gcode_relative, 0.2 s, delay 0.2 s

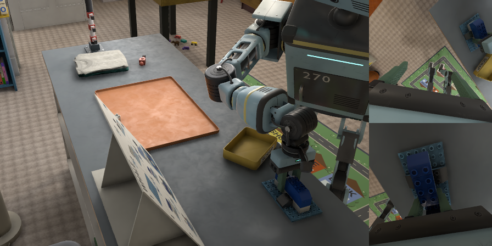R 552 -15 29, 0 1 -100, 74 -67 0, 31. L 428 204 235, 0 0 -100, 0 -100 0, 110. Base. Camera 1421 111 780, -74 -39 -55, -46 89 0

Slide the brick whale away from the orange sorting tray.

T1 G91 G1 X0.0 Y0.0 Z0.0 A0.0 B0.0 C0.0 S52.7
